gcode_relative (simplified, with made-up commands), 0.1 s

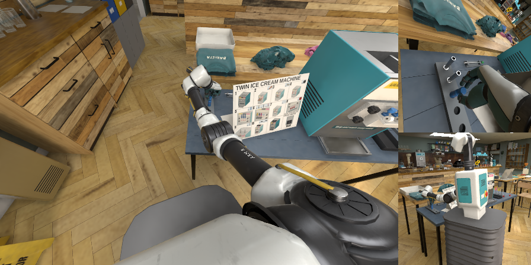R 663 -321 811, -1 0 -100, 39 -92 0, 21, tips 15 29 124, 24 65 126, 6 66 125, -10 40 66, -21 39 60. Base. Head -20 52. Camera 106 -29 1363, 51 -21 -84, -34 -94 3

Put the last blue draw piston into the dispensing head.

G91 G1 X0.0 Y0.0 Z0.0 A0.0 B0.0 C0.0 S14.2
M100 (thumb) 0.0 1.2 0.1
M100 (index) 0.0 -1.7 0.0
M100 (middle) 0.0 -1.0 0.0
